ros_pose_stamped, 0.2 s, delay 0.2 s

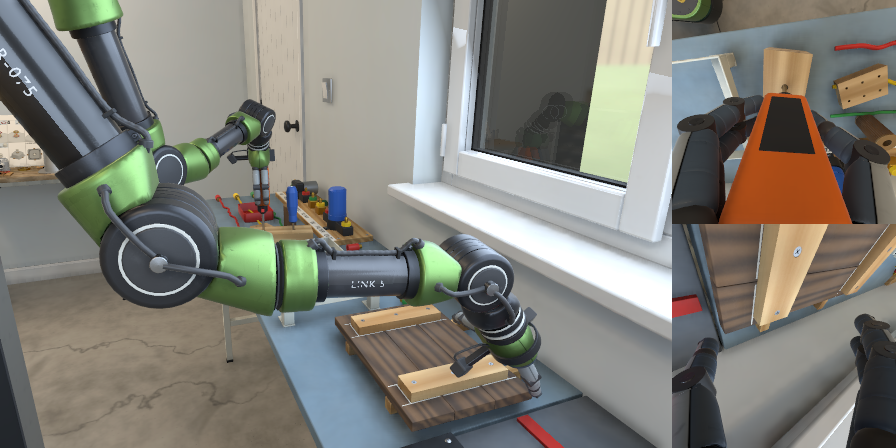R 698 -81 99, 33 68 -66, -48 72 51, 126, tips 0 -76 146, 12 75 147, -12 74 147. L 362 637 168, 1 -1 -100, 2 100 -1, 35, tips 0 27 144, 12 -26 146, -12 -26 146. Base. Camera 344 -666 511, 16 94 -31, 99 -17 0
right_pose: {position: {x: 0.6977, y: -0.0805, z: 0.0989}, orientation: {x: -0.176, y: 0.893, z: 0.332, w: 0.249}}
right_gripper: {position: 0.1261}
right_thumb: {thumb_x: 0.0000, thumb_y: -0.0756, thumb_z: 0.1456}
right_index: {index_x: 0.0115, index_y: 0.0746, index_z: 0.1466}
right_middle: {middle_x: -0.0115, middle_y: 0.0744, middle_z: 0.1467}
left_pose: {position: {x: 0.3615, y: 0.6366, z: 0.1684}, orientation: {x: 0.009, y: 1.000, z: -0.003, w: 0.006}}
left_gripper: {position: 0.0351}
left_thumb: {thumb_x: 0.0000, thumb_y: 0.0266, thumb_z: 0.1443}
left_index: {index_x: 0.0115, index_y: -0.0258, index_z: 0.1460}
left_middle: {middle_x: -0.0115, middle_y: -0.0256, middle_z: 0.1459}
base: {forward: 0.0000, left: 0.0000, turn_left: 0.000}

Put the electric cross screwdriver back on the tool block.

right_pose: {position: {x: 0.6976, y: -0.0808, z: 0.0988}, orientation: {x: -0.176, y: 0.892, z: 0.333, w: 0.249}}
right_thumb: {thumb_x: 0.0000, thumb_y: -0.0764, thumb_z: 0.1451}
right_index: {index_x: 0.0115, index_y: 0.0748, index_z: 0.1464}
right_middle: {middle_x: -0.0115, middle_y: 0.0744, middle_z: 0.1461}
left_pose: {position: {x: 0.3618, y: 0.6367, z: 0.1457}, orientation: {x: 0.010, y: 1.000, z: -0.003, w: 0.006}}
left_gripper: {position: 0.0200}
left_thumb: {thumb_x: 0.0000, thumb_y: -0.0082, thumb_z: 0.1283}
left_index: {index_x: 0.0115, index_y: 0.0027, index_z: 0.1357}
left_middle: {middle_x: -0.0115, middle_y: 0.0019, middle_z: 0.1356}
base: {forward: 0.0001, left: 0.0001, turn_left: 0.000}
